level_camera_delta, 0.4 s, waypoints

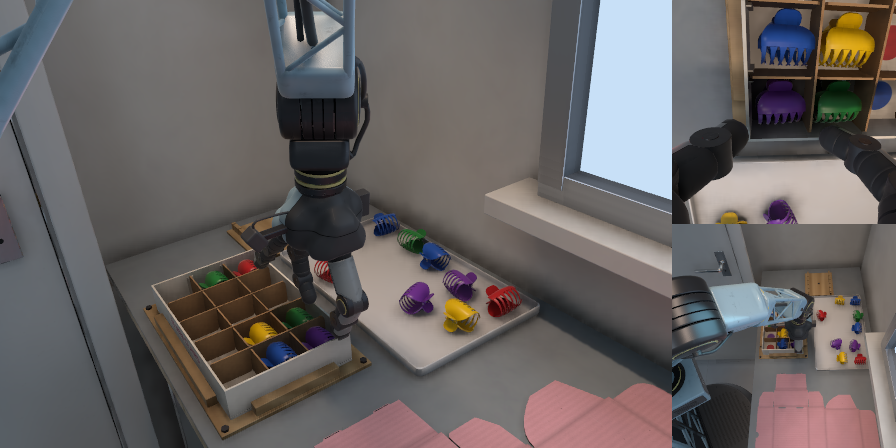R -51 440 631, -7 99 8, -52 -10 85, 56, tips 0 -40 176, 30 122 159, 0 39 178, -30 118 163. Base. Camera 527, -4 46 89, 100 8 0

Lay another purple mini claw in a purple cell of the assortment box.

R629496586509518464514t500493500i500502498m500506500r500506495 B500500500
